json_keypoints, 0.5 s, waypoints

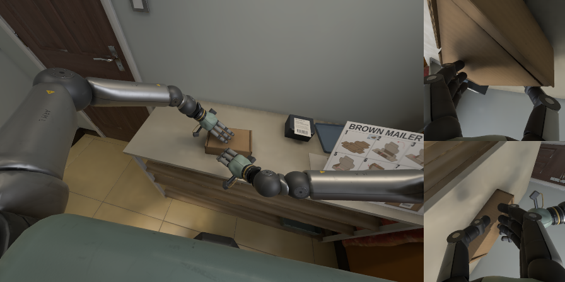R 470 13 884, 61 55 -57, 17 61 77, 13, tips 0 -17 145, 23 15 147, 0 14 146, -23 15 147. L 633 48 872, 16 -64 -75, 79 54 -30, 101, tips 0 60 145, 23 -60 146, 0 -59 147, -23 -59 147. Base. Head 10 52. Camera 129 13 1444, 60 11 -79, 17 -99 0
{"right": {"points": [397.4, -53.0, 952.1, 467.7, 2.9, 870.7, 473.3, 23.4, 896.5], "thumb": [0.0, -16.7, 144.6], "index": [23.0, 14.8, 146.8], "middle": [0.0, 14.4, 146.2], "ring": [-23.0, 15.4, 146.6]}, "left": {"points": [613.6, 124.7, 961.6, 680.4, 80.3, 853.7, 585.2, 14.8, 889.6], "thumb": [0.0, 60.0, 144.9], "index": [23.0, -60.4, 146.0], "middle": [0.0, -58.8, 146.7], "ring": [-23.0, -58.8, 146.5]}, "base": [0.0, 0.0, 0.000], "head": [0.173, 0.909]}

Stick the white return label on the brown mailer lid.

{"right": {"points": [409.3, -118.0, 980.5, 490.7, -72.1, 902.8, 500.1, -51.9, 934.0], "thumb": [0.0, -18.7, 144.6], "index": [23.0, 17.9, 146.8], "middle": [0.0, 17.4, 146.2], "ring": [-23.0, 17.4, 146.6]}, "left": {"points": [627.6, 122.7, 1030.2, 689.9, 79.7, 922.9, 601.8, 24.8, 946.6], "thumb": [0.0, 60.0, 144.6], "index": [23.0, -43.1, 146.6], "middle": [0.0, -43.2, 146.6], "ring": [-23.0, -42.5, 146.4]}, "head": [0.171, 0.911]}
